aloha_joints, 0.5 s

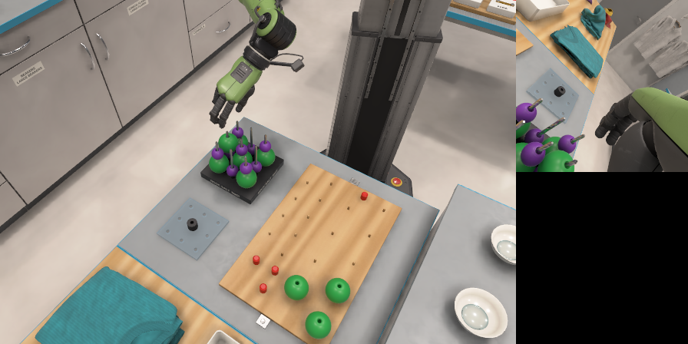R joints -23 49 125 -79 54, 366 -417 167, -4 -29 -96, 87 -49 11, 54, tips 15 12 125, 24 82 126, 6 82 125, -10 40 66. Torso joints 844. Base. Camera 1053 -233 843, -61 -10 -79, -16 99 0
[-0.399, 0.857, 2.180, -1.374, 0.947, 0.56, 0.015, 0.012, 0.125, 0.024, 0.082, 0.126, 0.006, 0.082, 0.125, -0.010, 0.040, 0.066, 0.844, 0.000, 0.000, 0.000]

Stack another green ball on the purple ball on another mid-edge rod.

[-0.201, 0.695, 2.047, -1.325, 0.635, 0.61, 0.015, 0.009, 0.125, 0.024, 0.083, 0.126, 0.006, 0.083, 0.125, -0.010, 0.040, 0.066, 0.844, 0.000, 0.000, 0.000]
